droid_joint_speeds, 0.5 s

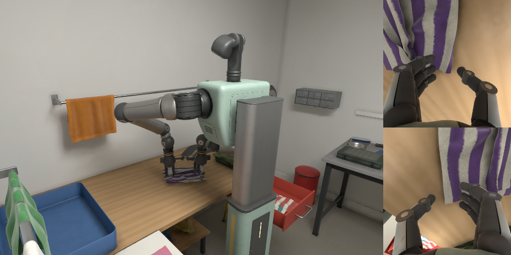R joints -4 11 -45 116 8 -102 59, 336 -30 831, 7 0 -100, 93 -35 7, 48, tips 0 -33 145, 23 33 147, 0 33 147, -23 33 146. L joints 80 34 -118 109 -56 -20 135, 416 141 833, 4 -7 -100, -89 44 -6, 42, tips 0 30 144, 23 -31 146, 0 -30 146, -23 -30 146. Torso joints 834. Base. Camera -720 741 1550, 79 -53 -30, -55 -83 1

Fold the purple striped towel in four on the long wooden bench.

[-0.01, 0.00, 0.00, -0.05, 0.00, 0.05, 0.00, 0.62, 0.000, 0.000, 0.000, 0.000, 0.000, 0.000, 0.000, 0.000, 0.000, 0.000, 0.000, 0.000, -0.04, -0.01, -0.01, -0.04, 0.03, -0.01, -0.04, 0.62, 0.000, 0.000, 0.000, 0.000, 0.002, -0.001, 0.000, 0.000, 0.000, 0.000, 0.000, 0.000, 0.000, 0.000, 0.000, 0.000]
